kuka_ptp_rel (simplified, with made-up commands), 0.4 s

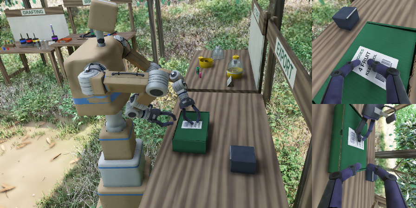R joints 93 9 -147 137 -18 -96 172, 358 -129 178, 82 27 -51, 55 -10 83, 14, tips 0 -16 146, 0 15 146. L joints 42 11 -50 74 -46 -27 119, 480 -19 96, 34 -63 -69, -93 -33 -16, 15, tips 0 16 145, 0 -16 147. Torso joints 584. Base. Camera 415 -1249 921, -10 87 -49, 99 7 -9

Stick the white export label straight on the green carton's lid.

R: PTP_REL {A1 -0.05, A2 0.01, A3 0.01, A4 0.07, A5 0.04, A6 -0.14, A7 -0.07}
R: GRIP(14.0)
L: PTP_REL {A1 -0.63, A2 1.24, A3 1.23, A4 5.48, A5 -2.79, A6 -2.76, A7 3.48}
L: GRIP(16.5)
